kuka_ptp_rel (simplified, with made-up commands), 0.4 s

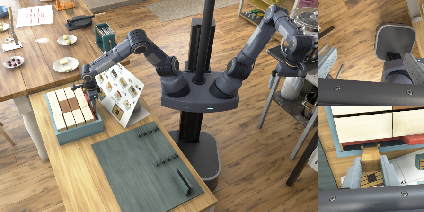R joints 15 31 -66 93 20 53 -19, 228 -609 181, -10 -5 -99, -88 -46 11, 29. L joints 0 -1 0 84 -20 97 -2, 363 329 455, 0 0 -100, 0 -100 0, 110. Torso joints 573. Base. Camera 1408 -217 1314, -72 -1 -70, -4 100 2

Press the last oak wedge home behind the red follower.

R: PTP_REL {A1 0.77, A2 0.69, A3 0.81, A4 0.08, A5 0.58, A6 -0.73, A7 -0.18}
R: GRIP(19.9)
